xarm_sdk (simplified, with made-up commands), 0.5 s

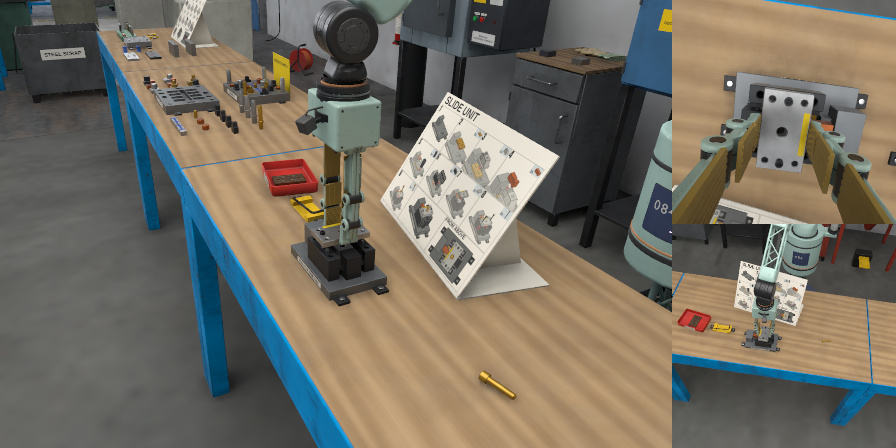R 911 -146 109, 0 0 -100, 0 -100 0, 55. Camera 1316 643 580, -40 -79 -47, -90 44 1
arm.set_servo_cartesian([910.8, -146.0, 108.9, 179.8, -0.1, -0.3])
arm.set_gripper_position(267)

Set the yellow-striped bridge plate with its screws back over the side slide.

arm.set_servo_cartesian([909.7, -145.3, 93.5, 179.9, -0.4, -0.2])
arm.set_gripper_position(220)
